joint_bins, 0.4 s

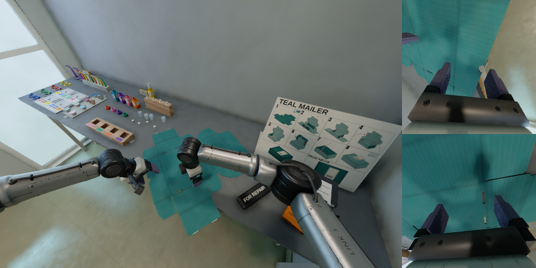R joints 76 10 -85 85 75 -91 138, 521 39 797, 0 0 -100, -89 -45 0, 94. L joints 93 56 -111 110 91 -45 -102, 511 227 805, 20 -40 -89, -40 80 -45, 70. Torso joints 207. Head 0 47. Camera 240 0 1356, 68 0 -73, 0 -100 0

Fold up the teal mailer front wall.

120 126 123 122 121 136 125 255 117 119 124 119 119 139 131 190 129 128 128
